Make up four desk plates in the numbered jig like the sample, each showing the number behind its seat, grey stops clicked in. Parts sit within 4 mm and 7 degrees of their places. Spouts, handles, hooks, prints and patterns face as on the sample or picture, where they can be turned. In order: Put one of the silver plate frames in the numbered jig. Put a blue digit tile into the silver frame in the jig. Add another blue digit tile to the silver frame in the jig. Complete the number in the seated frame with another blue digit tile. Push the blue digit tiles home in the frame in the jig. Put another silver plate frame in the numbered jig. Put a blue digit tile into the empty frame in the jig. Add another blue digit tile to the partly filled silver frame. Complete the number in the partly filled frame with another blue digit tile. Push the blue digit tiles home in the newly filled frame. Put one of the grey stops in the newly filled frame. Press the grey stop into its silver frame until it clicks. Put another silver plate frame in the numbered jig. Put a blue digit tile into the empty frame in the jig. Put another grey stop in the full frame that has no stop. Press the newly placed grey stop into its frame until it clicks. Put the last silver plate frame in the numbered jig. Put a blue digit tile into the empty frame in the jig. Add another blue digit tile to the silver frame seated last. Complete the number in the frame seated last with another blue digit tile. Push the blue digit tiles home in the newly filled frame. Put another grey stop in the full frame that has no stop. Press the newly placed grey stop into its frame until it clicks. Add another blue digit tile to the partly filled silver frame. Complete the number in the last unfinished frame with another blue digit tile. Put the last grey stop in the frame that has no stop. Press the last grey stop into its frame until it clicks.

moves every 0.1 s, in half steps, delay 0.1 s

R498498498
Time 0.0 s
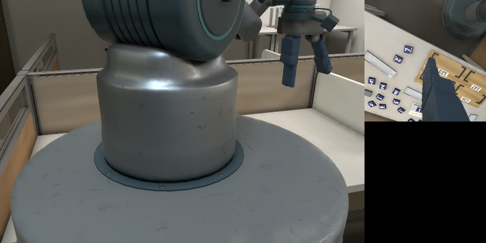C522 R560553434501600500409501458090e525416383

R506498502500494500500
R518496511500486502472
R535496525498472504500
R554498542498456504500
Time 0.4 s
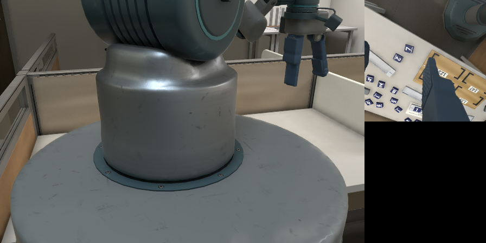C522 R564553437499600499415499448062e528418385

R570500555498442504500
R580498563496434504500
R585496567496428504500
R587498568496428504500
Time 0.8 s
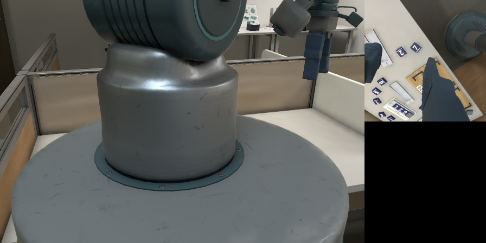C522 R581553451496600495449494414062e538429395

R582498561494434502500
R570498555496442500500
R552496542498454498500
R535496525498468498500
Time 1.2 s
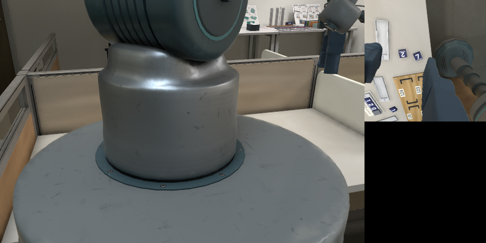C522 R596553463498599489490489401062e546443404

R519496513500482498500
hold
hold
hold
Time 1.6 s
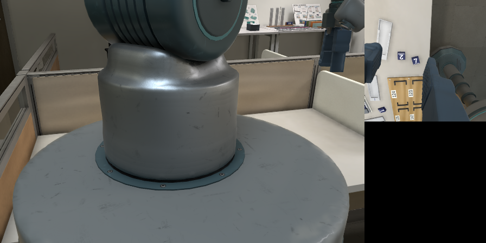C522 R599553465499599489498489401062e547446405

hold
hold
R498496496
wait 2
R498496496
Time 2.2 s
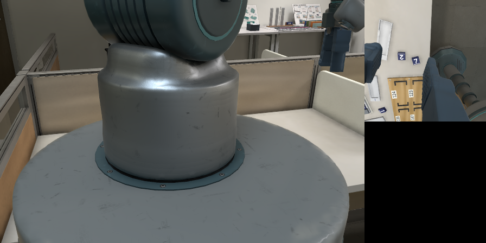C522 R599553465500599489498489401062e547445405

B505499500
B518497500
B533494500
B544492499
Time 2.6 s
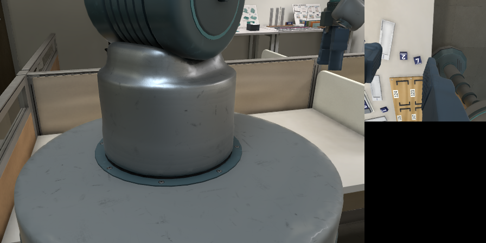C522 R597552471500599489498489401062e545446412

B548492499
B545493499
B534494500
B517497500
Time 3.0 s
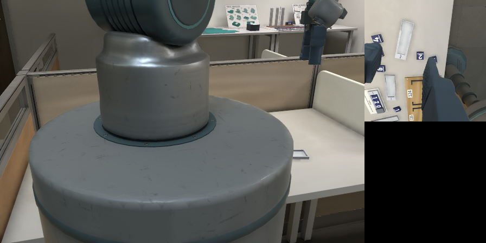C522 R592553491500599488498488401062e540445430

hold
hold
hold
hold
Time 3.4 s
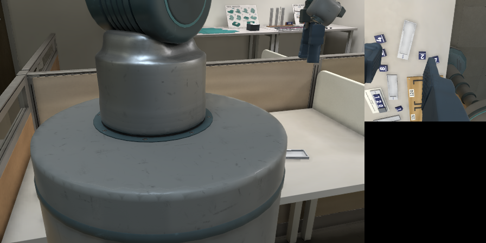C522 R592552490500599489498489401062e540445431

hold
hold
hold
R498498496
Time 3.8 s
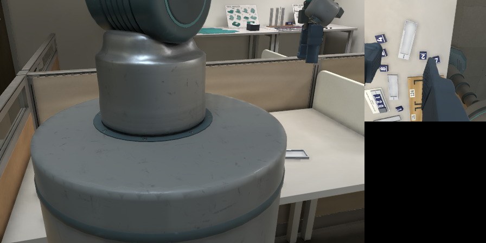C522 R592552491500599489498489401062e540445431

R498504498
R498510498e502522504
R498518498e502532502
R498528496e502538502
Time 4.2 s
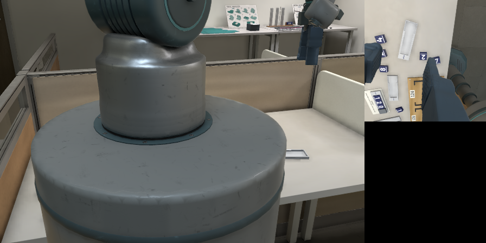C522 R592556491500599489498489401062e540448431

R500532496e504542504
R500542496e504548504
R498548498e504552506
R498546498e504550506
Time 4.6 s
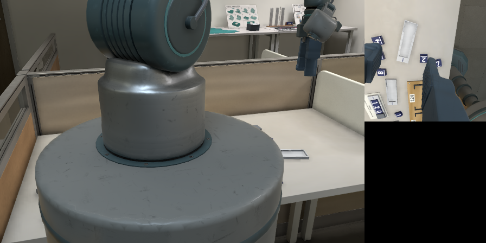C522 R592565491500599489498489401062e540457432

R498540498e504546504
R498532496e502544502
R498536496e502548502
R500540496e502550502
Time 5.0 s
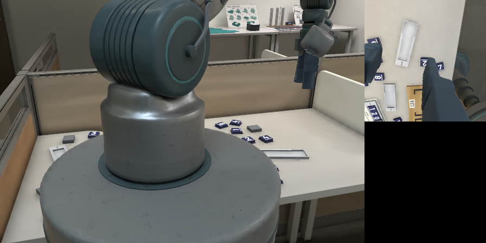C522 R592574491500599489498489401062e540466432

R500542498e504550504
R500538498e502546504
R498534498e502544502
R498536496e502546502
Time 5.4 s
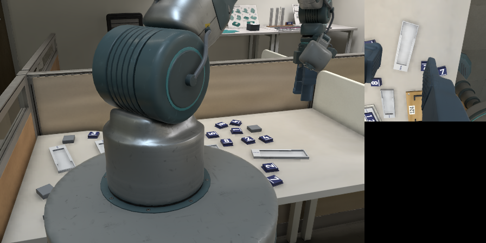C522 R592583491500599489498489401062e540475432

R498538496e502548502
R498540498e502550504
R498540498e502550504
R498542498e504550504
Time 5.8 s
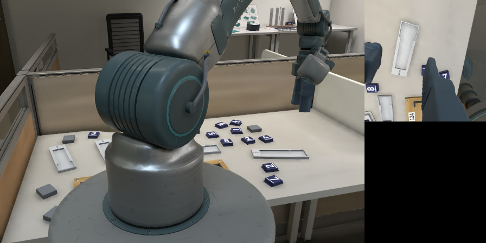C522 R592593491500599489498489401062e540485432

R500540496e504548504
R500536498e502546502
R500536498e502546502
R498538498e502546502
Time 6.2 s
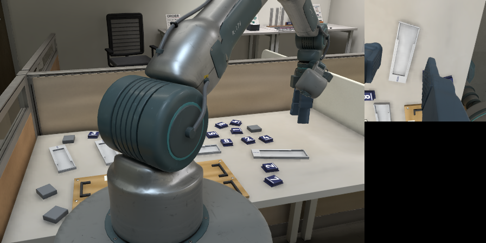C522 R592602491500599489498489401062e540494432

R498538496e502546502
R498536496e502546502
R500538498e502548502
R500538498e502548504
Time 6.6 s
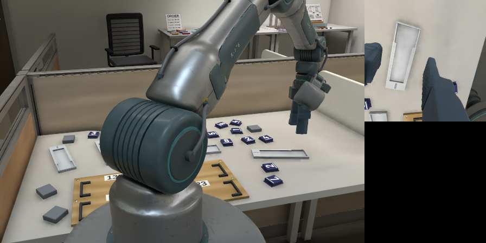C522 R592611491500599489498489401062e540503432

R498538498e502546502
R498538498e502546502
R498540498e502548504
R500536498e502546502
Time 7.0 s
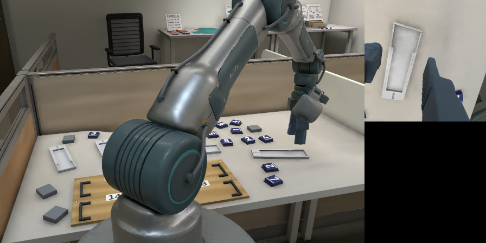C522 R592620491500599489498489401062e540512432

R500528498e500542500
R500520496e500536500
R498512496e502524502
hold
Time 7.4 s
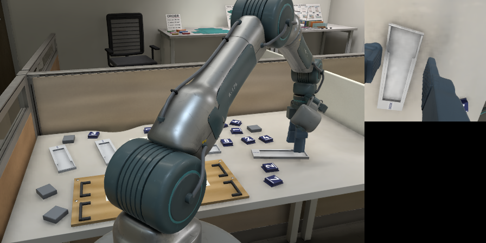C522 R592625491500599489498489401062e540518431

hold
hold
hold
hold
R500502506
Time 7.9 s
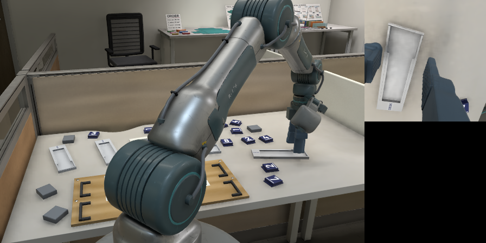C522 R592625491500599489498489401062e540518431

R497506514
R498514512
R500520506
R500524500
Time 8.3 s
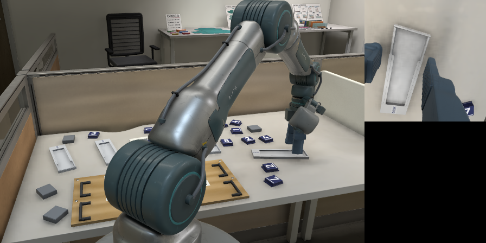C522 R592628494500599489498489401062e540521433

R498524498
R498518498
R500508498500500500485
R500502498
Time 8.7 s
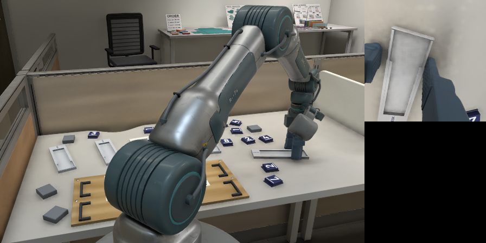C522 R592633494500599489498489401060e541523434

R500500498
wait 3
R498502498500500500490
hold
hold
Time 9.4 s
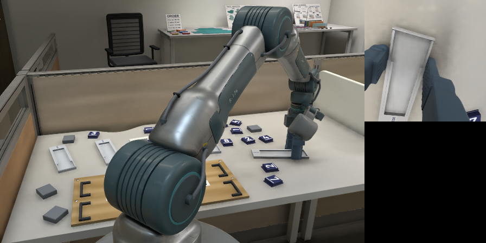C522 R592633494500599489498489401053e541524435

R498480496
R494458492
R481440483500498500500
R463440468500496500500
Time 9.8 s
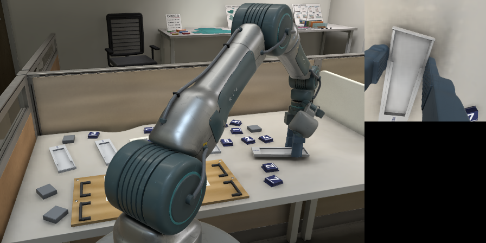C522 R591627493500599489498489401053e539518432

R442452452500494500500
R425466435500490500500
R413480424498488500500
R407486418498490502500
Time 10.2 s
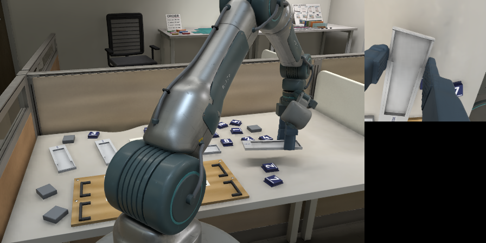C522 R577619482502599489504489401053e528501422

R403494418498490502500
R403496418500488502500
R403496416500488502500
R403498416498488502500
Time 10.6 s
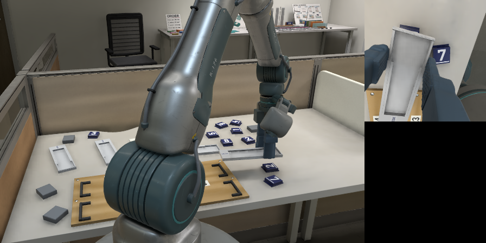C522 R557618465503599490513489401053e516488410

R403504418498488502500
R405510420498488502500
R415520427498490502500
R428528437500492502500
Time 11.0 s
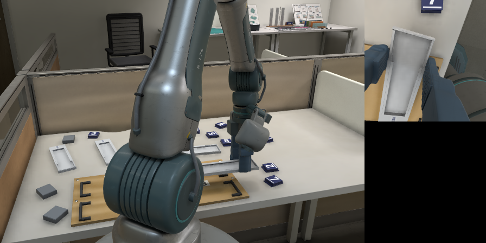C522 R536620447504599489521489403053e506481401

R448532454500494502500
R467528471500496502500
R485516485
R494504494
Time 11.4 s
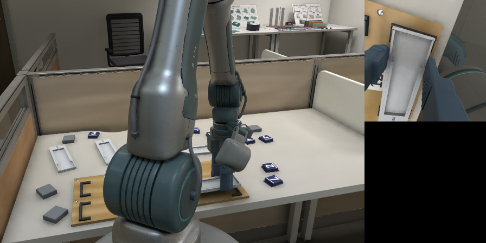C522 R526627439503599489525489404053e504481402

hold
hold
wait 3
R500498500
hold
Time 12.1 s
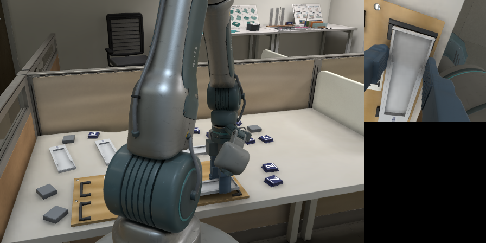C522 R526627439503599489525489404053e504481402

hold
hold
R496500498
R494504498
R496512498
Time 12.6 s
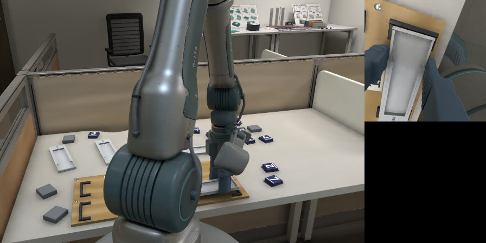C522 R526628439503599489525489404053e504482403

R498518498
R500514498
R500504498500502500510
R500498498500502500508
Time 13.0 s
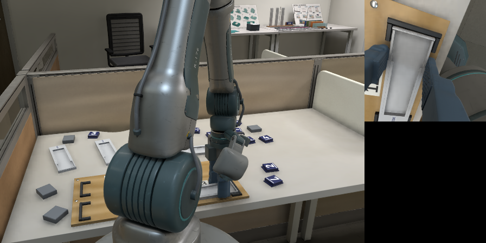C522 R526631439503599489525489404053e506483405

hold
hold
R498498498
hold
hold
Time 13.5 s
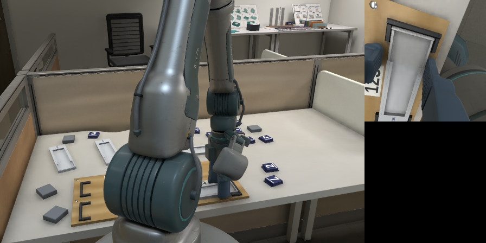C522 R526631439503599489525489404061e506483405

hold
R500480496
R500462500500502500483
R495450518500510500500
R490450542500522500500
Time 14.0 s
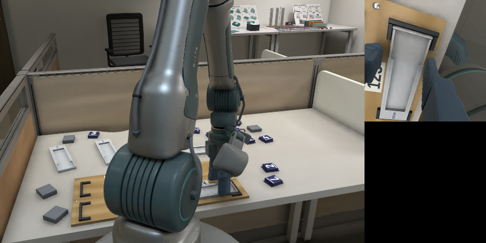C522 R526626439503599489523489403059e503481401

R485460571498536500500
R482474595498546500500
R479486611498554500500
R477492617500558500500
